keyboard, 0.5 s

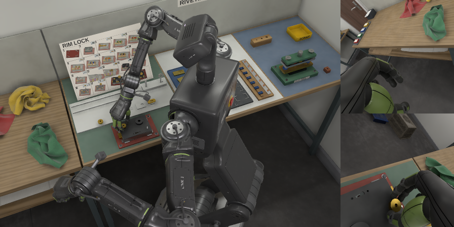R -246 1294 1031, 0 100 0, -60 0 -80, 23, tips 15 30 124, 24 65 125, 6 70 125, -10 40 66, -21 39 60. L -343 1069 555, 0 100 1, 92 0 -39, 36, tips 15 -21 125, 24 -72 126, 6 -72 126, -10 -40 66, -22 -39 60. Base. Camera 2169, -2 76 65, 100 2 0

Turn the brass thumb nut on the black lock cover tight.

R> d1 f2 s1 e26 x20 thumb 1 8 -3 index -1 -7 -1 middle 0 -7 -2 ring 0 1 -5 little 1 0 -5 L> w1
